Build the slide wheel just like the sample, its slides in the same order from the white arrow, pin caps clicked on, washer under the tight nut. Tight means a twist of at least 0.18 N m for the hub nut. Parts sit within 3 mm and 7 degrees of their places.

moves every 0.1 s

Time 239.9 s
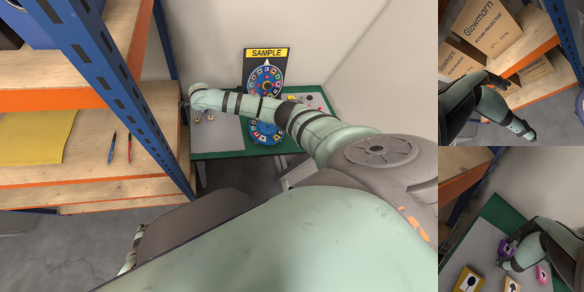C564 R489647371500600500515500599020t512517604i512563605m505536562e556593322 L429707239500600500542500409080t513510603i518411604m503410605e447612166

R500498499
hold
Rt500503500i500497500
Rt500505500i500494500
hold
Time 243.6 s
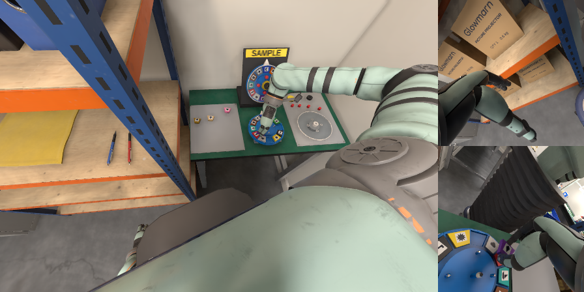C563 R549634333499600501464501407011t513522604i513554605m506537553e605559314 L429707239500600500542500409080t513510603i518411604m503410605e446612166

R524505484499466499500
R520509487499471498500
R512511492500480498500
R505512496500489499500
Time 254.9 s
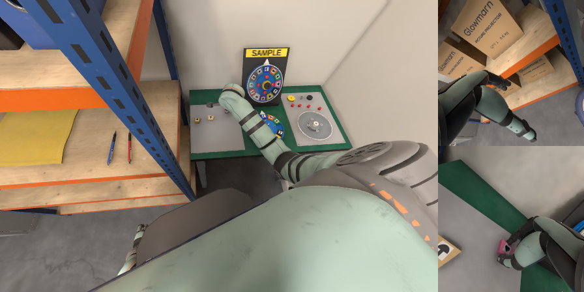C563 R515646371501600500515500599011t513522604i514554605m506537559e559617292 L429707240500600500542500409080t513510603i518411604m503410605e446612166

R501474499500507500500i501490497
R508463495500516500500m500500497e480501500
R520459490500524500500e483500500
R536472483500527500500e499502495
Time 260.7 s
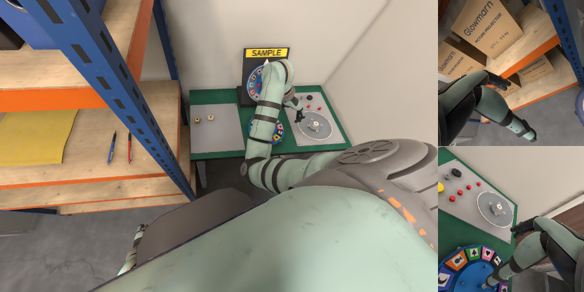C563 R569624346500600500597500475081t513490603i519588605m505584605e533617288 L429707240500600500542500409080t513510603i518411604m503410605e446612166

hold
hold
R511501501500496500500t500505501i500494501m500492500
R523503502500491500500t500510501i500489501m500488500
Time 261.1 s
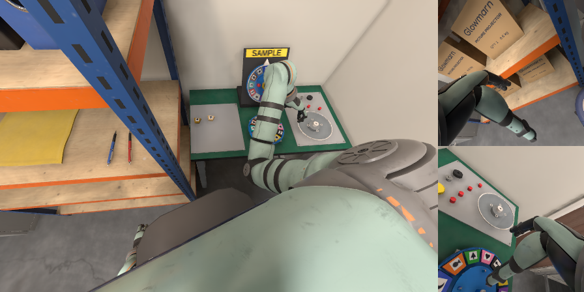C563 R573625346500600500598500479080t513492604i519584606m506585605e535617288 L430707240500600500542499409080t513510603i518411604m503410605e447612166

R531505503500482500500t500514501i500489500m500488500
R536506504500473500500t500513500m500488500e556512481
R539506504500467500500t500511500i501494499m500488500e569508475
R540506504501465500500t500512500i501490500m500488500e581500469
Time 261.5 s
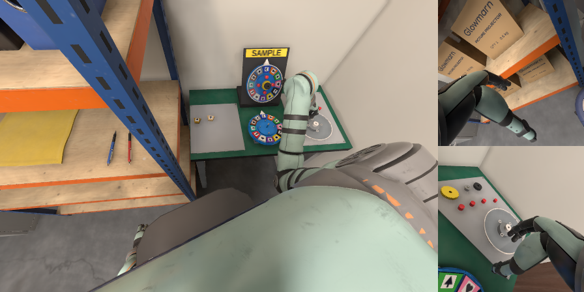C563 R588629348501600499598499521051t513507605i520573605m506569605e559622280 L429707240500600500542500409080t513510603i518411604m503410605e446612166

R541507504501464501500t500506500i500488500m500495500e589488464
R540508504501464501500t500504500i500496500m500495500e588474462
R536509503501467501500t500503500i500496500
R532509502501471501500t500503500
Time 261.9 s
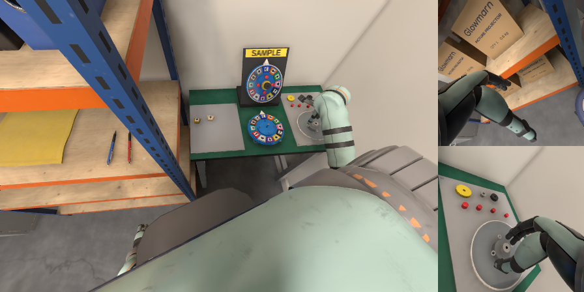C563 R605633350500600499575500566038t513514605i520565606m506563605e594612265 L429707240500600500542500409080t513510603i518411604m503410605e446612166

R525509502501480501500t500502500
R518508502501489500500t500506499i499495499m500496499
R510505501501495500500t500501500i500499500m499500500
Rm500501500
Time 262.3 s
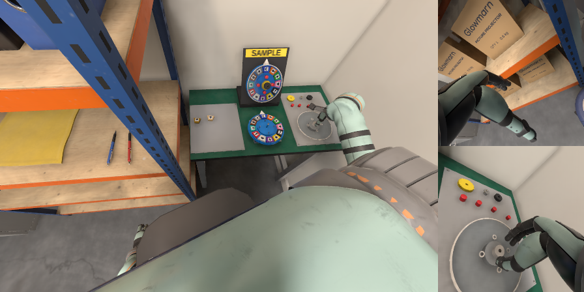C563 R612637351500600500564500577032t513517604i520561605m505561605e604605260 L429707240500600500542500409080t513510603i518411604m503410605e446612166

hold
Ri500501500
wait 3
R498499501
hold
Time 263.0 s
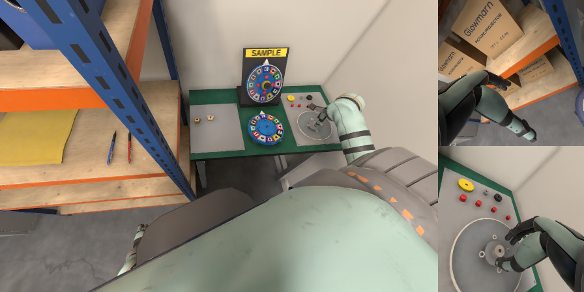C563 R612637351500600500564500577034t513516605i520562605m506563605e604605260 L429707240500600500542500409080t513510603i518411604m503410605e446612166

hold
hold
R499504499
R499510500
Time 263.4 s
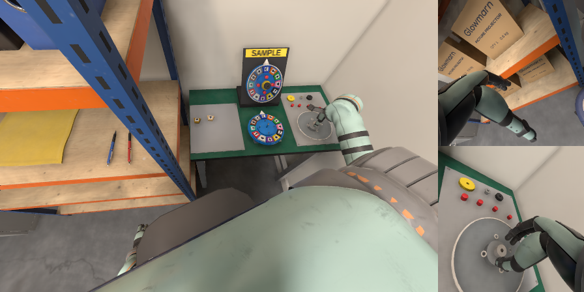C563 R611639351500600500564500577034t513516605i520562605m506563605e604606259 L429707240500600500542500409080t513510603i518411604m503410605e446612166

R499511500
R500508500
R500504500
hold
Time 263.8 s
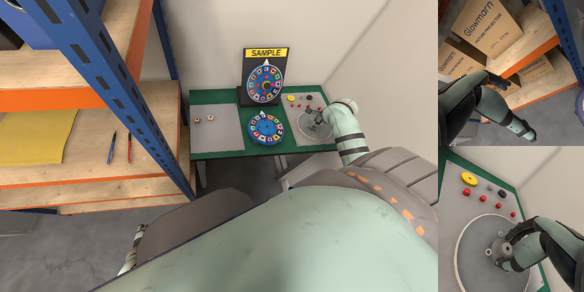C563 R612642351500600500564500577034t513516605i520562605m506563605e603606259 L429707240500600500542500409080t513510603i518411604m503410605e446612166

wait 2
Rt500505500i500495500m500495500
hold
Rt500505500i500495500m500495500
Rt500505500i500494500m500495500
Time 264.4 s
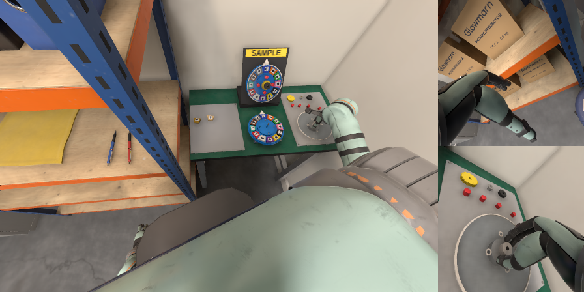C563 R612642351500600500564500577025t513520605i520558605m506558605e603606259 L429707240500600500542500409080t513510603i518411604m503410605e446612166

Rt500504500i500494500m500495500
Rt500504500i500494500m500495500
Rt500504500i500494500m500495500
Rt500501500i500499500m500499500
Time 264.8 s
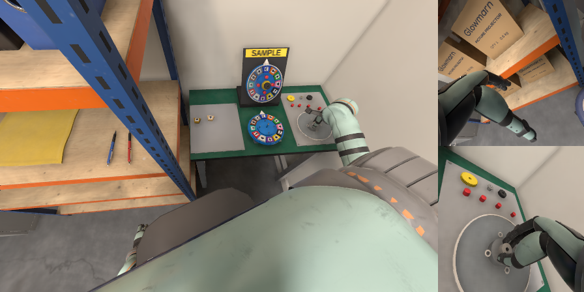C563 R612642351500600500564500577017t513523605i520552606m506553606e603606259 L429707240500600500542500409080t513510603i518411604m503410605e446612166

Rt500508498i499497499m500498499
Rt501514495i499494497m499495497
Rt501517494i499492497m499493497
hold
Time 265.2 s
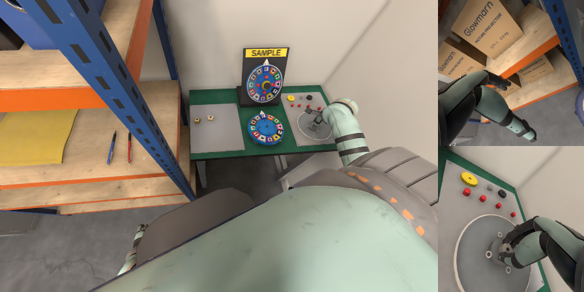C563 R612642351500600500564500577014t513526604i520551605m505553605e603606259 L429707240500600500542500409080t513510603i518411604m503410605e446612166

R499492500t502516495i498492497m500492497
R499481499
R493472499t502515495
R483467498e502498507
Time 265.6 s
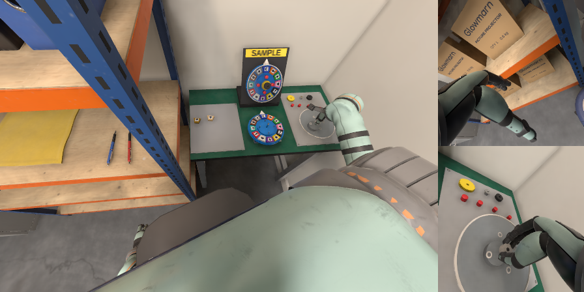C563 R610636351500600500564500577013t513526604i520551605m505553605e604606260 L429707240500600500542500409080t513510603i518411604m503410605e446612166

R472472497
R462484496
R456494495
R454498495
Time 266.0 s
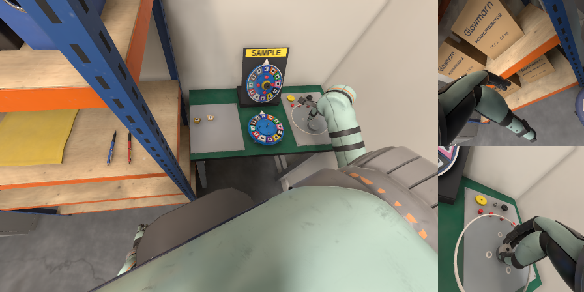C563 R595628349500600501564499577013t513526604i520551605m505553605e599609263 L429707240500600500542500409080t513510603i518411604m503410605e446612166

R454498495
R455498494e473516509
R455499494e472515509
R455499495e468515509
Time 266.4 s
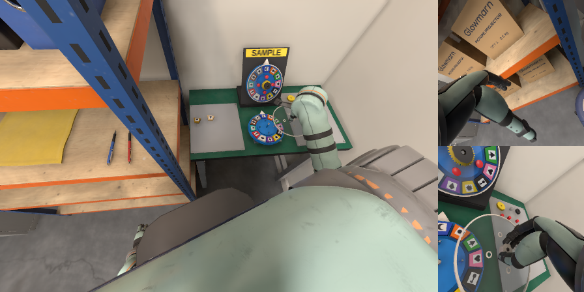C564 R575628347500600501564499577013t513526604i520551605m505553605e587616267 L429707240500600500542500409080t513510603i518411604m503410605e446612166

R458498495e467513508
R463499495e469510505
R470500496e476507503
R478501497e484504502
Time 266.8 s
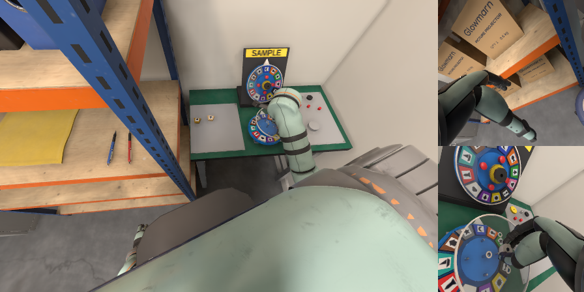C563 R559628345500600500564499577013t513526604i520551605m505553605e575621269 L429707240500600500542500409080t513510603i518411604m503410605e446612166

R487502498
hold
hold
hold
hold
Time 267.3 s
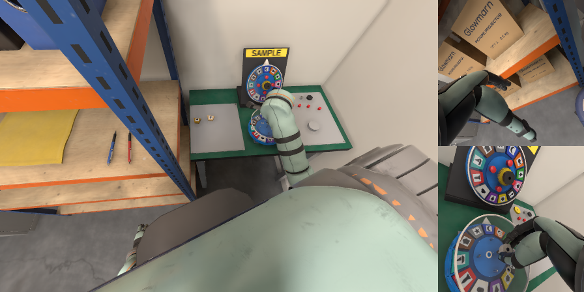C563 R556629344500600500564500577013t513526604i520551605m505553605e572622269 L429707240500600500542500409080t513510603i518411604m503410605e446612166

hold
hold
R501498500
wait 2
R500499499
R500499499500501500500
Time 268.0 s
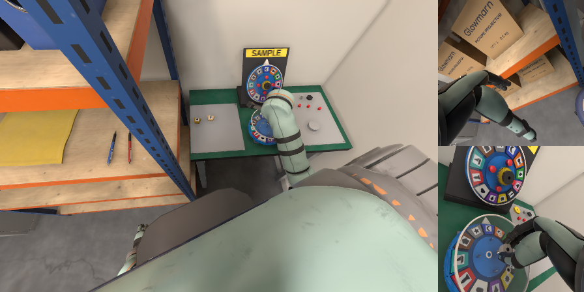C563 R556629344500600500564500577013t513526604i520551605m505553605e572622269 L429707240500600500542500409080t513510603i518411604m503410605e446612166

R500500500500502499500
R499501501500504498500
R499501501500505498500
R499501501500504498500
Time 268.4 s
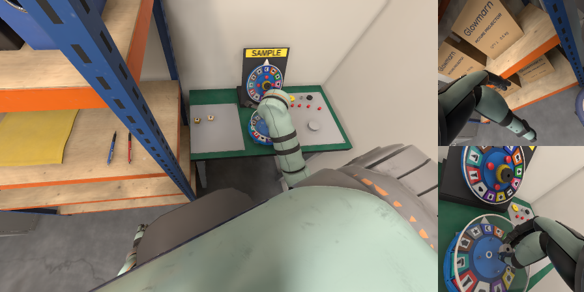C563 R556630345503600500568498573013t513526604i520551605m505553605e570622270 L429707240500600500542500409080t513510603i518411604m503410605e446612166

R499502500500503499500
R500503500
R501504500
R500504499t501515495i499492498m500491496
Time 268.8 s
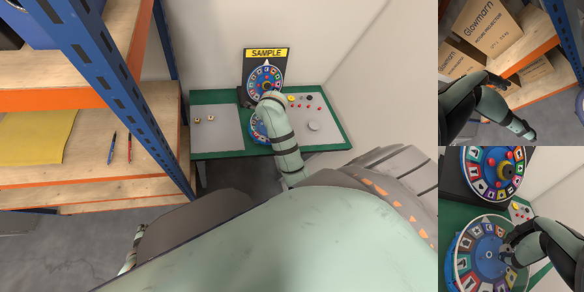C563 R556633345503600500570498572013t513526604i520551605m505553605e570622270 L429707240500600500542500409080t513510603i518411604m503410605e446612166

R500504499
R500504500
R500503500
R500504499
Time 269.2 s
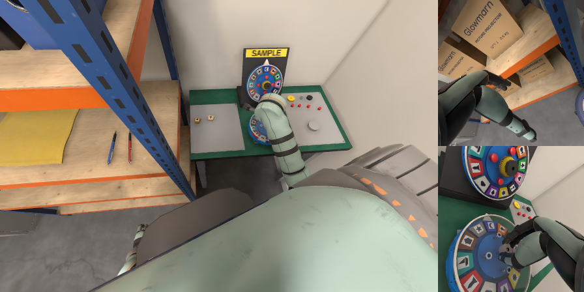C563 R556635345503600500570498572013t512526604i520550605m506553605e571622269 L429707240500600500542500409080t513510603i518411604m503410605e446612166

hold
R500499500
hold
hold
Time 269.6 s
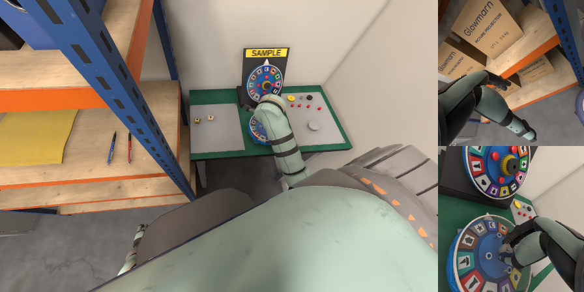C563 R556635345503600500570498572013t512526604i520550605m506553605e572622268 L429707240500600500542500409080t513510603i518411604m503410605e446612166

R500499500501501501500
R500499500502503502500
R501500499502503502500
R501502499e505499499
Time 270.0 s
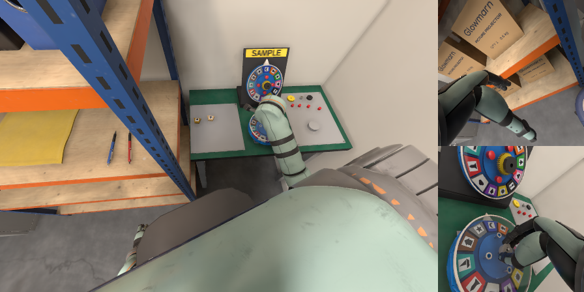C563 R556636345501600502572498569013t512526604i520550605m506553605e572622268 L429707240500600500542500409080t513510603i518411604m503410605e446612166

R500503499t503516495e506499500
R500504500e504499500
R500504500e503499499
R500504499e503499499
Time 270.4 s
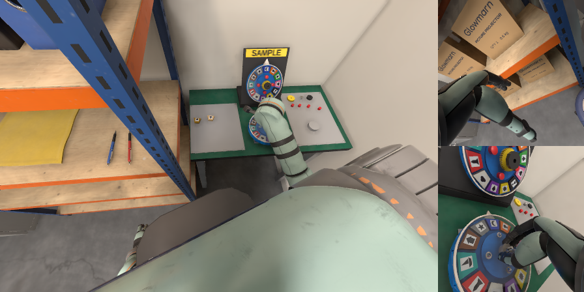C563 R556638345501600502572498569013t513525604i520550605m506552605e574622267 L429707240500600500542500409080t513510603i518411604m503410605e446612166

R500502499e502499500
R500500500
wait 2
Rt501508498i499496499m499496499
Rt499500500i500499500m500499500
Rt500499500i500501500m500501500
Rt500498500i500502500m500502500
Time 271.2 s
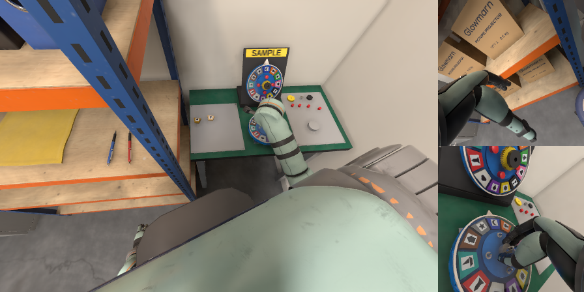C563 R556639345501600502572498569017t513524604i520552606m506554605e574621267 L429707240500600500542500409080t513510603i518411604m503410605e446612166

Rt500498500i500502500m500502500
Rt500497500i500503500m500503500
Rt500491500i500510500m500508500
Rt500489500
Rt500489500
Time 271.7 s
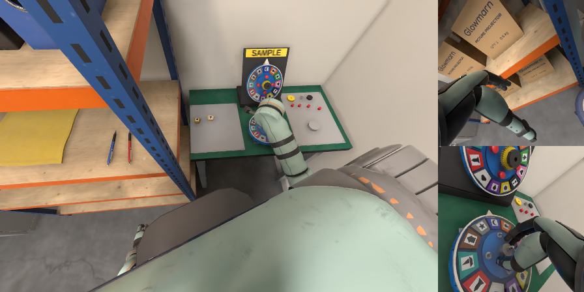C563 R556639345501600502572498569032t513517604i520561606m506562605e574621267 L429707240500600500542500409080t513510603i518411604m503410605e446612166

Rt500491500
hold
hold
hold
Rt500501501
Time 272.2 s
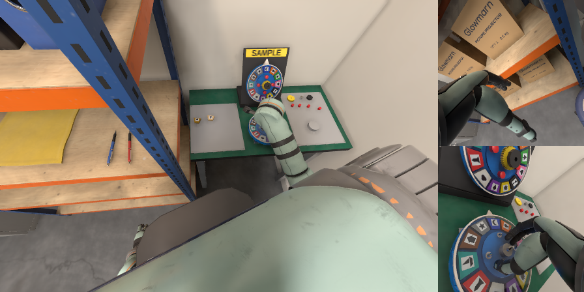C563 R556639345501600502572498569039t513511604i520563606m506563605e574621267 L429707240500600500542500409080t513510603i518411604m503410605e446612166

R501492501t500504500i499498499m499499499
R504478502t500510499i499496499m499496499
R515474510500499500500t501515498i499494499m499494499
R532481521499498500500t500501500i500502500m500501500e517492519
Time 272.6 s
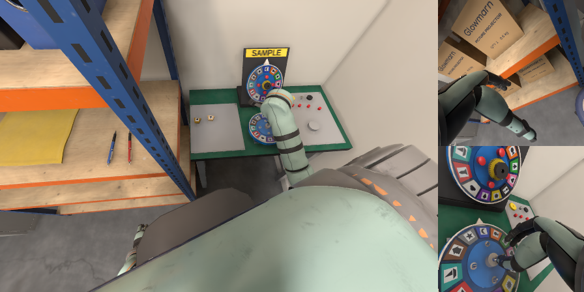C563 R559632347500600502571498570027t513520603i519559605m505559604e572622270 L429707240500600500542500409080t513510603i518411604m503410605e446612166

R543489528499497500500m500503501e534485520
R548495530500497500500e540481517
R549498532500497499500e539478515
R548498533e535476516
